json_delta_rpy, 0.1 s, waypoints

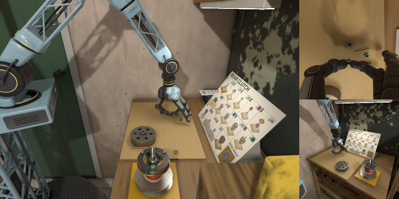R 723 -90 44, 4 -2 -100, 77 -63 4, 6, tips 0 -17 158, 30 103 172, 0 13 160, -30 103 172. Camera 329 -831 570, 31 83 -46, 93 -37 -4

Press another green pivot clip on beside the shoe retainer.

{"arm": {"position": {"x": -47.0, "y": -80.7, "z": 66.6}, "rotation": {"roll": -0.6, "pitch": 0.1, "yaw": 26.3}, "grip": 0.00, "thumb": {"thumb_x": 0.0, "thumb_y": 2.2, "thumb_z": -1.7}, "index": {"index_x": 0.0, "index_y": -1.0, "index_z": 0.4}, "middle": {"middle_x": 0.0, "middle_y": -4.8, "middle_z": -2.2}, "ring": {"ring_x": 0.0, "ring_y": -2.7, "ring_z": 1.4}}}
